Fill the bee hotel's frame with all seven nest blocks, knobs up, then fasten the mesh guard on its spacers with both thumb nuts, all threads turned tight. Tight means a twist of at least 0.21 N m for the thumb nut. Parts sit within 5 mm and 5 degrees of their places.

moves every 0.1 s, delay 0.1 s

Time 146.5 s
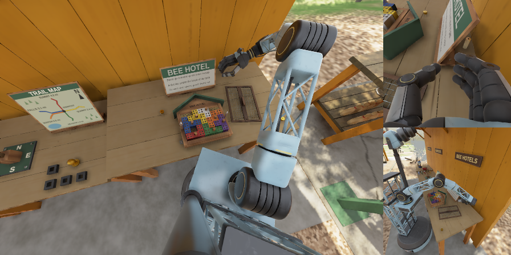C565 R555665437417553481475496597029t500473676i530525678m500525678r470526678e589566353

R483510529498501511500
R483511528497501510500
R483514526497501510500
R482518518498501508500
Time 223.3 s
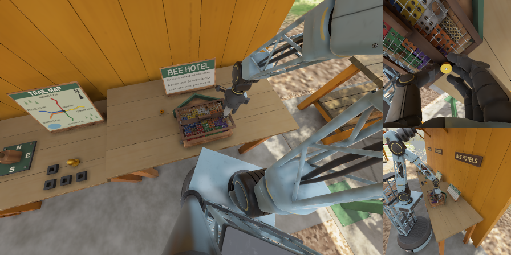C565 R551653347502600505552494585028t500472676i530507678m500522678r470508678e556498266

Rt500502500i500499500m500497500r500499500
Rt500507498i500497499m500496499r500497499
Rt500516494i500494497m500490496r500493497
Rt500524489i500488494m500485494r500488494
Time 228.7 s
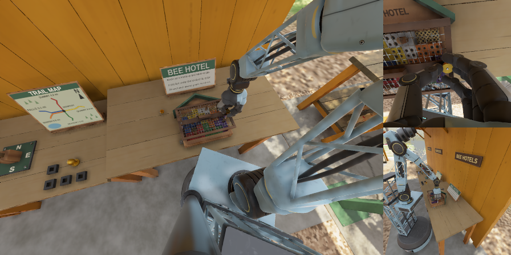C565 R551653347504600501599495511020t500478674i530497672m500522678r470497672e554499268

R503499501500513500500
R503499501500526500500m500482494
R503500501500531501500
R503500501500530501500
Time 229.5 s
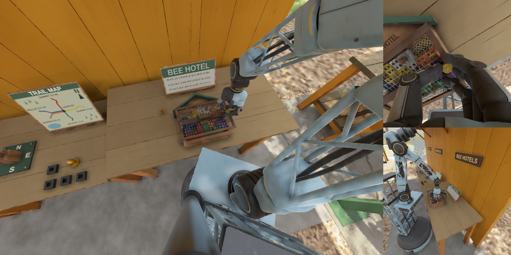C565 R551653347504600499594496466021t500478674i530497672m500522678r470497672e554499269

R503500500500514500500
R503500500500527500500
R503500500500532500500
R503499500500530500500
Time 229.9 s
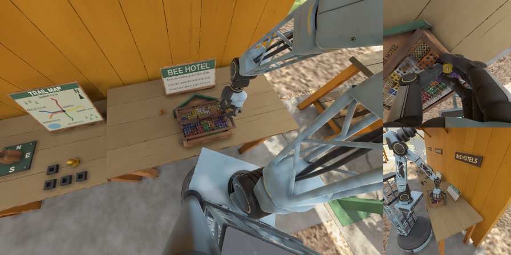C565 R551653347503600498584496445021t500478674i530497672m500522678r470497672e553499270

R503499499500520500500
Rm500481493
hold
hold
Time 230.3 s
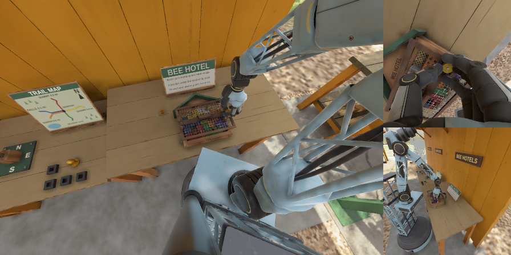C565 R551653347503600497570496428022t500478674i530497672m500523678r470497672e553499270

R503500499500514500500e496500501
R503500499500527500500
R503500498499533500500
R502501497499531500500t500520492i500499500m500479492r500499500
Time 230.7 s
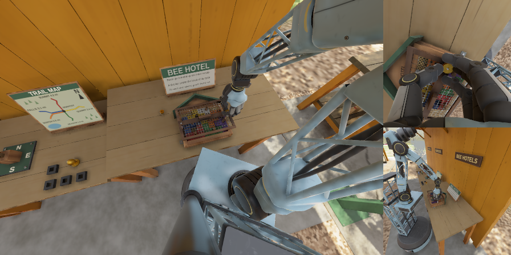C565 R551653347502600497550497414020t500480674i530497672m500523679r470497672e552499271

R501501497499519500500m500478492
hold
Ri500499500
Rt500515494i500500501m500479492r500501500
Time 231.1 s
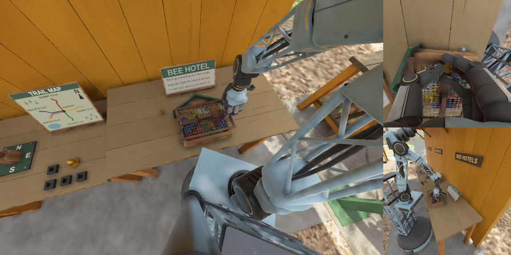C565 R552653348501600496530496405018t500482673i530496672m500523678r470496672e552499271

Rt500510497i500501501m500485495r500501501
Rt500503499i500501500m500495499r500501500
Rt500500499i500500499m500501500
Rt500500499i500501500
R500503497t500500499i500501500m500501500r500501500
R500502497500501500500i500502500m500501500r500502500
R500502498t500498500i500504500m500503500r500504500
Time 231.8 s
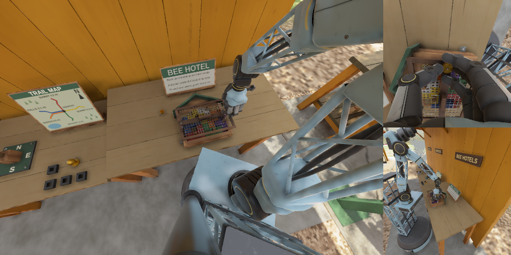C565 R551653347501600496530496405022t500479673i530497673m500524679r470497672e551499271

Rt500493501i500512502m500506499r500512502
R500502499499500500500t500486502i500519504m500509500r500520504
Rt500483502i500525504r500521504
Rt500489502i500521504m500504500r500520504
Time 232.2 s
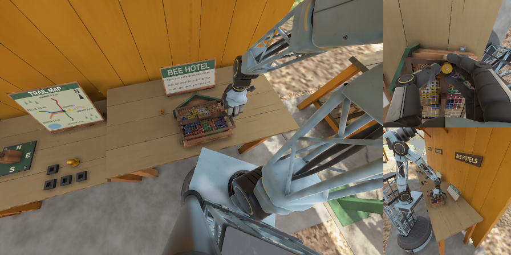C565 R551653347501600496529496405037t500470675i530511675m500531678r470512675e551499271

Rt500497501i500514502m500501500r500514502
R500498500t500500501i500507501m500499500
R501489500m500498500
R501480499t500501500m500497500
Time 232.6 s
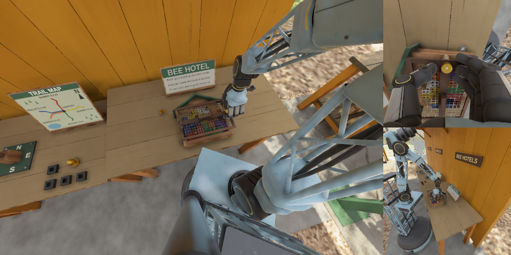C565 R551653347501600496529496405046t500464676i530528678m500533678r470528678e551499271

R500483499t500502500i500501500
R500494500t500503500
Rt500504500
hold
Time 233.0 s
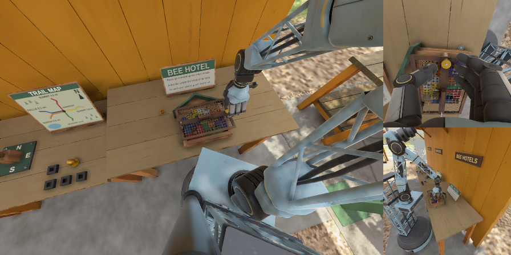C565 R552647347501600496529496405041t500466676i530529678m500530678r470529678e554498266

R498499500
R489494505500496500500
R477490509500491500500
R465491513500486500500
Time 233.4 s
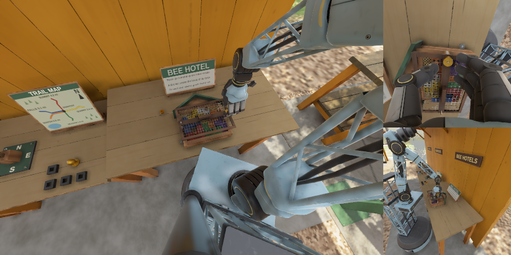C565 R548646348501600496533496406039t500468676i530529678m500530678r470529678e553498266

R456496516500482500500
R452501518500481500500
R452503518500481500500
R453503517500481500500
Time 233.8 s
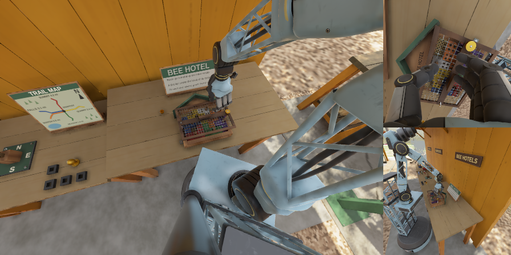C565 R527645356503600496559495419039t500468676i530529678m500530678r470529678e546500273

R453503516500481501500
R453504515500482501500
R454504513500482501500
R455504511501481501500
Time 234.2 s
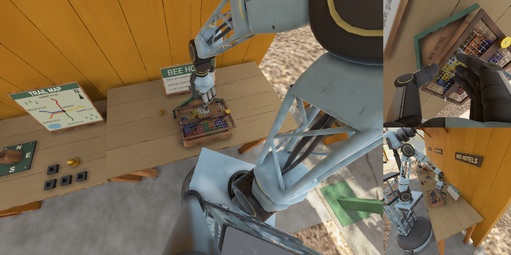C565 R507646362504600496579495439039t500468676i530529678m500530678r470529678e538504281

R456503509501481501500
R457503507500481500500
R457504506500482500500
R458504505500482501500
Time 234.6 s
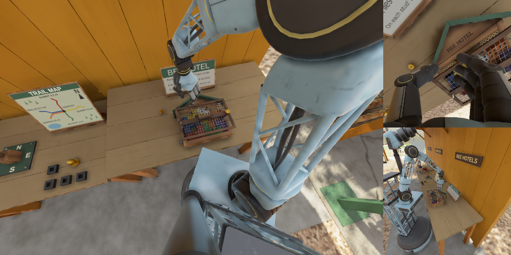C565 R491647365505600498591495460039t500468676i530529678m500530678r470529678e532506286

R459503503501481501500
R460503501501481501500
R460505499500481500500
R460508498500481500500
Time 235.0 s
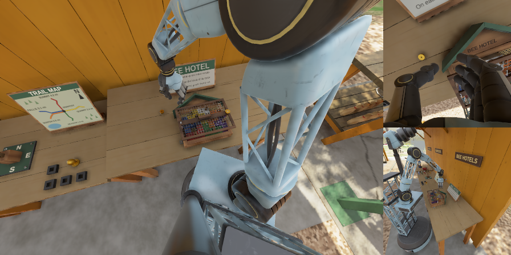C565 R473649366505600499599495487039t500468676i530529678m500530678r470529678e525510291

R461513498500482501500
R462523497500482501500
R465533498501483500500
R472543498501487500500
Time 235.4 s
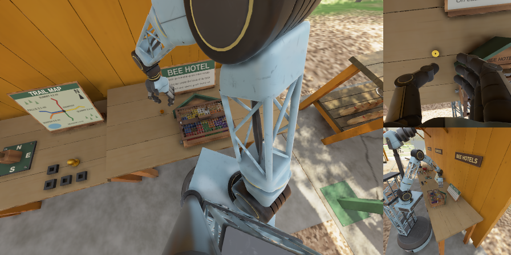C565 R456657365505600501599495514039t500468676i530529678m500530678r470529678e516516296

R481547499500491501500
R490545499500495501500
R496538500
R500522499
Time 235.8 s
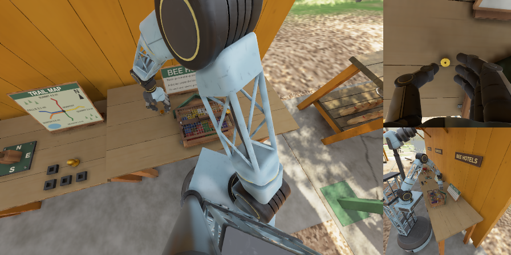C565 R449677364506600501596494526039t500468676i530529678m500530678r470529678e504527306

hold
hold
R500499500
R500501500
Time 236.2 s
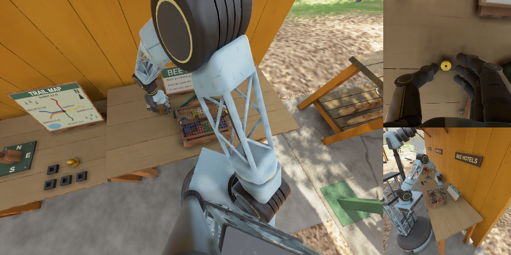C565 R449679364505600502597495526039t500468676i530529678m500530678r470529678e504528307

R501503499
R501506499t500502500i500499500m500498500r500499500
R500507500t500503499
R500506500t500506498i500497499m500497499r500498499
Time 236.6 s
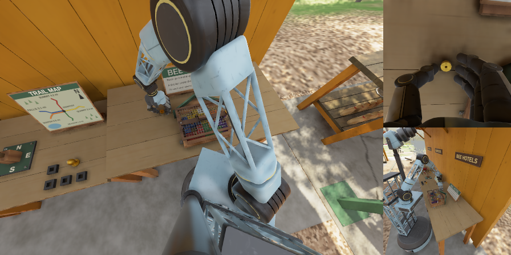C565 R449682364505600502597495526036t500469676i530529678m500529678r470529678e503529307

R500503500t500503500i500498500m500497500r500498500
R501502499t500501500i500499500m500499500r500500501
Rt500502500i500499500m500498500r500499500
Rt500501500i500498500m500498500r500498500
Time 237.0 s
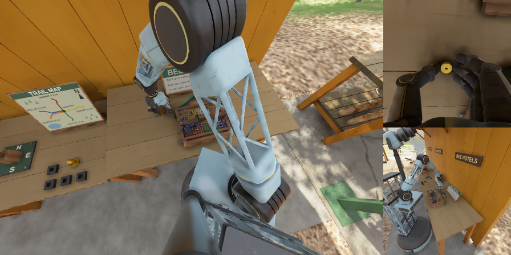C565 R449683364505600502597495526031t500472675i530527678m500527678r470528678e502529308

Rt500504500i500496500m500495500r500495500
hold
Ri500496500m500495500r500496500
Rt500499500i500496500m500499500r500496500
Rt500501500i500501500r500499500
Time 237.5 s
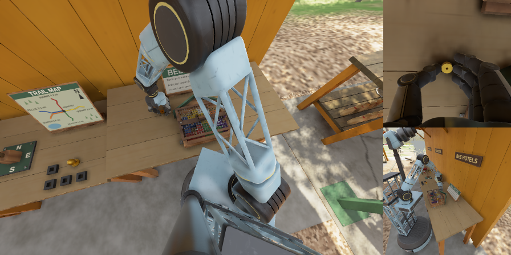C565 R449683364505600502597495526025t500475675i530523678m500523678r470523678e502529308

Rt500504499i500500499m500498499r500499500
Rt500508498i500499500m500496499r500498499
Rt500507498
R500499500t500507498i500497500m500494499r500497499
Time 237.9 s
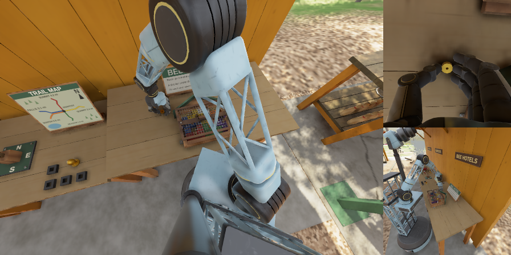C565 R449683364505600502597495526023t500477675i530522677m500523678r470521678e502529308

R500496500m500493498
R500493500m500492498
R500489500
R500485500i500499500r500499500
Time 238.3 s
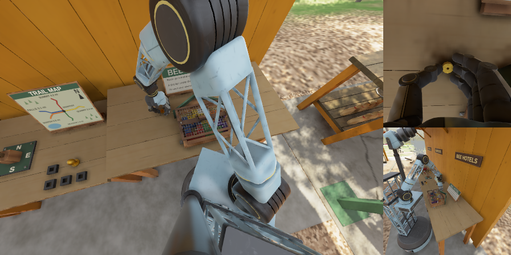C565 R449681364505600502597495526023t500478675i530520677m500524679r470519677e503528307

R500479500
R501475500
R501482500
R500493500
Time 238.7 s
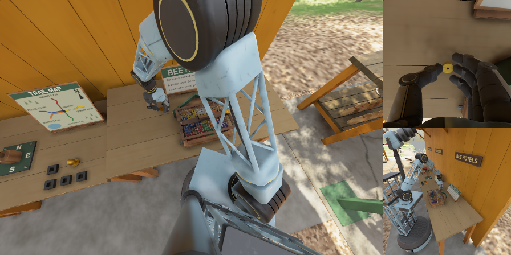C565 R449673364505600502597495526023t500478675i530519677m500524679r470518677e506525304

hold
hold
R502487498500497500500
R504474497500494500500
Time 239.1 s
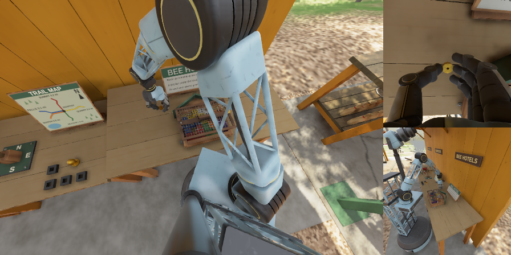C565 R449671364505600502597495526023t500478675i530519677m500524679r470518677e507524303

R508469494500489499500t500505499m500491497r500499500
R511472491500485499500
R512478491500483499500
R514481490501482498500
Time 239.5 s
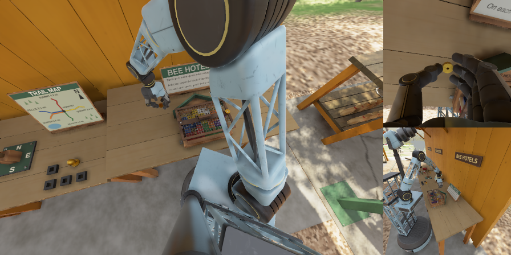C565 R452660361505600503591494540022t500478675i530519677m500523679r470517677e513518298

R515484487501482498500
R516485485500483498500
R519485482500483499500i500499500
R521485479501482499500t500505499
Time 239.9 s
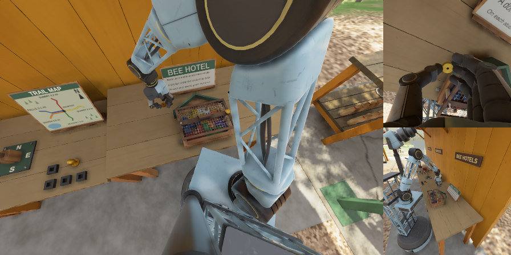C565 R458653356506600506578491562022t500478675i530519677m500523679r470517677e521512292

R524484475501482499500
R525485472501483499500t500504499
R528486470500483498500i500501500m500493498r500501500
R530486467500483498500t500503499
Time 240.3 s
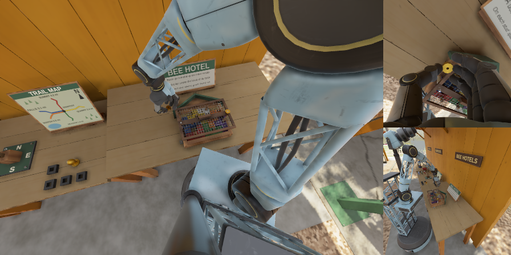C565 R468647346505599510559489580023t500478676i530518677m500523679r470517677e531505280

R531490466501483499500
R529496467501483499500
R522508475500487499500m500492498
R514517484500492499500
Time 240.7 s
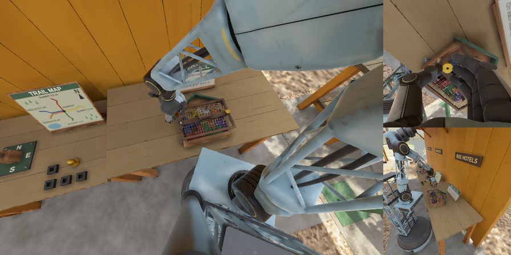C565 R480643333504599513536487592023t500477676i530519677m500523679r470518677e543499265

R507514493t500504499
R502505497499499500500
hold
hold
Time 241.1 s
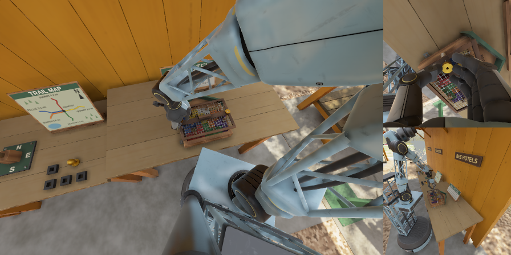C565 R484648328503599513529486595023t500477676i530519677m500523679r470518677e544499263

R500502500498500501500
R501503500497499503500
R501503500
R501501500499500501500m500493498
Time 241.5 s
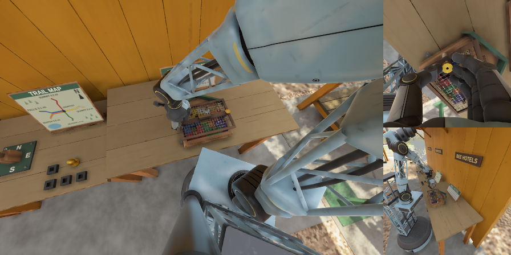C565 R484649328501599510528490595023t500477676i530519677m500523679r470518677e544499264

R499501500t500504499
R500503500
R500504500
R500504500
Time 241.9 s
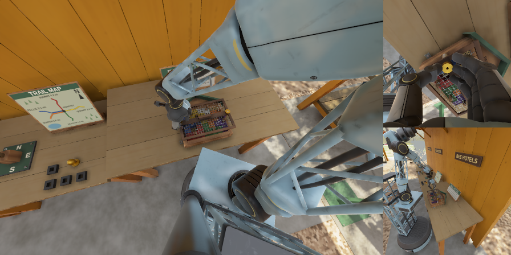C565 R484649328501600510529491595023t500477676i530519677m500523679r470518677e544499265

hold
hold
hold
R500502501499500500500
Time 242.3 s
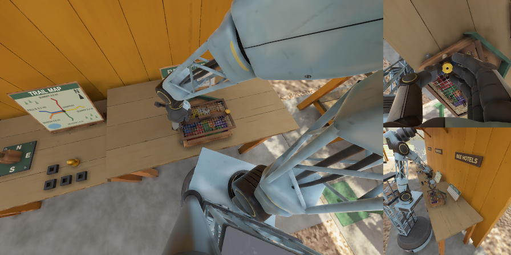C565 R484651328501600510529491595023t500477676i530519677m500523679r470518677e543499266

R500505502497500500500
R500506502497501500500
R501505502497502500500
R501502501499512500500
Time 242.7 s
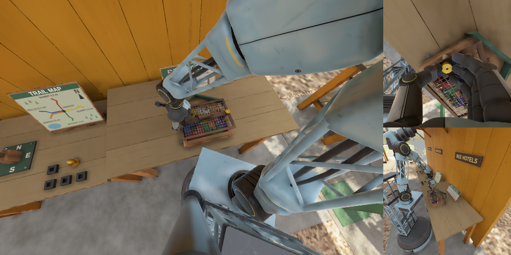C565 R484652328501600507529493595022t500476676i530519677m500521678r470518677e542500268

R501502501500523500500
R500502501500533500500m500495499
R500502501500539500500
R501501501500542500500
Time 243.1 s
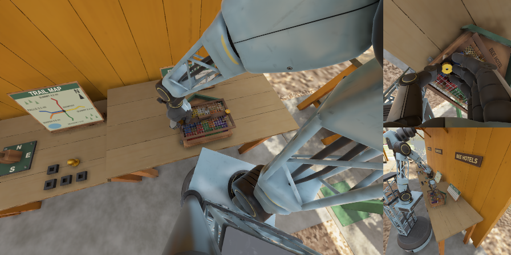C565 R484653329502600504562495578022t500476676i530519677m500521678r470518677e540500270

R501501500500543500500
R501502500500544500500
R501502500500545500500
R501501500500546500500
